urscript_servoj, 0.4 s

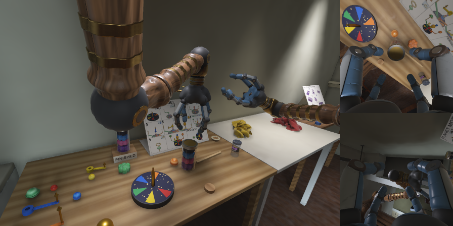R joints -87 -26 90 74 144 -87 121, 584 -288 407, 31 85 43, -61 52 -60, 88, tips 0 -54 179, 54 0 179, -1 54 179, -54 0 179. L joints 10 23 -58 97 19 -109 -120, 542 -71 237, 1 1 -100, 99 14 1, 99, tips 0 59 179, 60 0 179, 0 -60 179, -60 0 179. Torso joints 591. Base. Camera -36 247 516, 89 -32 -33, -33 -94 4
servoj([-1.5155, -0.4528, 1.5695, 1.2953, 2.5074, -1.5227, 2.1190]) # right
rq_move(140) # right
set_thumb([0.000, -0.054, 0.179]) # right
set_index([0.054, 0.000, 0.179]) # right
set_middle([-0.001, 0.054, 0.179]) # right
set_ring([-0.054, 0.000, 0.179]) # right
servoj([0.1719, 0.3978, -1.0061, 1.6977, 0.3354, -1.8944, -2.0874]) # left
rq_move(125) # left
set_thumb([0.000, 0.059, 0.179]) # left
set_index([0.060, 0.000, 0.179]) # left
set_middle([0.000, -0.060, 0.179]) # left
set_ring([-0.060, 0.000, 0.179]) # left
set_torso([0.591])
set_base([0.000, 0.000, 0.0000])

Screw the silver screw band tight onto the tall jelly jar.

servoj([-1.5144, -0.4527, 1.5689, 1.2964, 2.5069, -1.5222, 2.1195]) # right
set_middle([0.000, 0.054, 0.179]) # right
servoj([0.1662, 0.4056, -1.0017, 1.7003, 0.3436, -1.9068, -2.0830]) # left
set_thumb([0.000, 0.060, 0.178]) # left
set_middle([0.000, -0.059, 0.179]) # left
set_base([0.000, 0.000, 0.0001])
